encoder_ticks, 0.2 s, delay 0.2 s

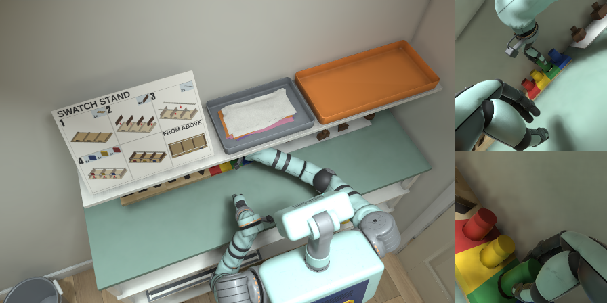R joints 73 13 -40 68 45 -80 61, 673 35 62, 14 4 -99, 95 27 14, 26, tips 13 19 104, 19 57 105, 3 58 105. L joints 30 9 -31 144 42 -147 89, 417 102 103, 24 0 -97, -97 -1 -24, 18, tips 13 -24 104, 18 -54 105, 3 -55 105. Torso joints 172. Base. Camera -140 296 1449, 51 -15 -85, -34 -94 -4
2883,2201,1591,2819,2557,1135,2745,26,13,19,104,19,57,105,3,58,105,2385,2151,1701,3692,2520,375,3062,18,13,-24,104,18,-54,105,3,-55,105,172,0,0,2048

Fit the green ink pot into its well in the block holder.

2882,2197,1588,2807,2555,1142,2739,11,14,30,102,18,49,103,4,55,105,2385,2151,1701,3692,2520,375,3062,18,13,-24,104,18,-54,105,3,-55,105,172,0,0,2048
